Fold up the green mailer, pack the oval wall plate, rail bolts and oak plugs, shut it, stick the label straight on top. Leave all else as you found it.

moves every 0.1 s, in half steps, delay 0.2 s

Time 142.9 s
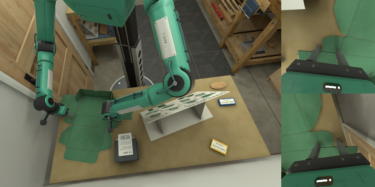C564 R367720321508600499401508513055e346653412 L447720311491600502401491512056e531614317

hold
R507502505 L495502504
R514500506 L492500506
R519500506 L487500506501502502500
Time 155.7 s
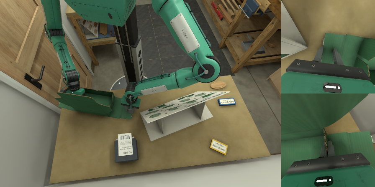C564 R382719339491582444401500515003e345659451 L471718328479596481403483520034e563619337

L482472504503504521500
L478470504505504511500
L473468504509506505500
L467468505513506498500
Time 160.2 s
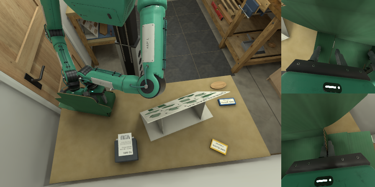C564 R382719339492583444401500515003e346659451 L427701335507591460402513513047e507629323

L483518497488504508500
L486520498491502504493
L489526496493500504500e487508506
L492530497495500503500
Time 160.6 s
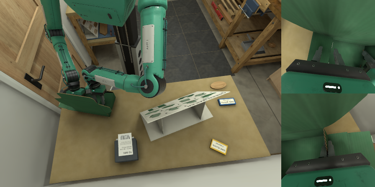C564 R382719339492583445401500515003e346659451 L424704335500588452401509515032e506631325

L499532494496498497500
L505536493497496495500
L511536490500494491500
L517536489504494489500
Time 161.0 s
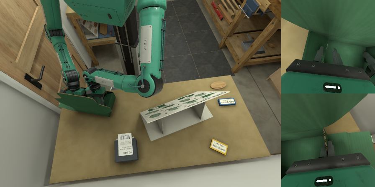C564 R382719339492583445401500515003e346659451 L423710334502586449401510513032e503634327

L528532489503494487500
L537530489503494487500e505502502
L536518491e510498497
L526506494
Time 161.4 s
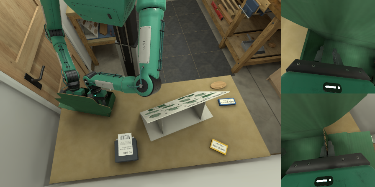C564 R382719339492583445401500515003e345659451 L428717331512586451402519509032e502635329

L528506493
L528506493
L524506495
L522506494
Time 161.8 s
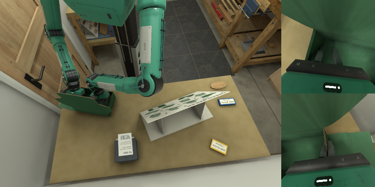C564 R382719339492583445401500514003e345659451 L431717331512586451402518509030e505635328

hold
hold
L513506496
hold
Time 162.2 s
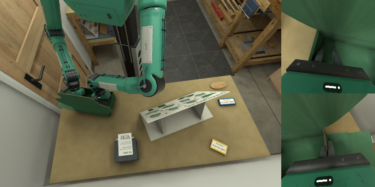C564 R382719339492583444401500514003e345659451 L432717331512586451402519509029e506634328

hold
L515504495496498497500
L516504492490500498500
L514504493485500501500
L513504494479498502500
L511504495472498503500e487512511
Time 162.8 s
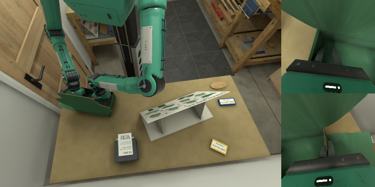C564 R382719338492583444401500514003e346659451 L432717330511584446402518509029e506635328

L512506496470498502500e484514512
L512510496479498502500e490512512
L513516498e496512511
L513518498
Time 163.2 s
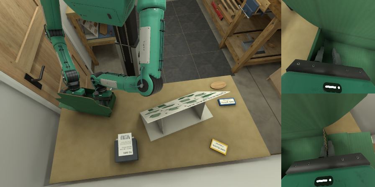C564 R382719338492583444401500514003e346659451 L432717330509575435402518507030e504636330

L513520498490496503500
L513522498
hold
hold
L513524498
